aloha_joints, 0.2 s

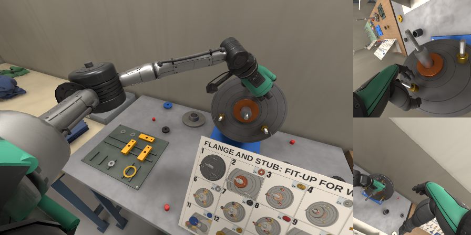R joints 126 35 -72 80 -95 106 -136, 474 -151 594, 0 0 -100, 100 0 0, 96, tips 15 -12 123, 21 106 124, 4 106 125, -13 107 122, -28 104 102. L joints 85 27 -77 83 70 -50 -79, 645 2 285, 88 2 -47, 22 86 45, 56, tips 15 -12 124, 24 -82 125, 6 -82 125, -10 -40 65, -22 -39 58. Torso joints 361. Base. Head 26 39. Camera 90 37 562, 68 33 -65, 43 -90 -1
[1.475, 0.472, -1.351, 1.446, 1.214, -0.880, -1.377, 0.58, 0.015, -0.012, 0.124, 0.024, -0.082, 0.125, 0.006, -0.082, 0.125, -0.010, -0.040, 0.065, -0.022, -0.039, 0.058, 2.197, 0.609, -1.254, 1.399, -1.661, 1.850, -2.370, 1.00, 0.015, -0.012, 0.123, 0.021, 0.106, 0.124, 0.004, 0.106, 0.125, -0.013, 0.107, 0.122, -0.028, 0.104, 0.102, 0.361, 0.000, 0.000, 0.000, 0.447, 0.684]

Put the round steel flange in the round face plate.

[1.485, 0.519, -1.346, 1.561, 1.179, -0.917, -1.293, 0.58, 0.015, -0.012, 0.124, 0.024, -0.082, 0.125, 0.006, -0.082, 0.125, -0.010, -0.040, 0.066, -0.021, -0.039, 0.060, 2.198, 0.610, -1.253, 1.401, -1.660, 1.851, -2.368, 1.00, 0.015, -0.012, 0.123, 0.021, 0.106, 0.124, 0.004, 0.106, 0.125, -0.013, 0.107, 0.122, -0.028, 0.104, 0.102, 0.361, 0.000, 0.000, 0.000, 0.446, 0.684]
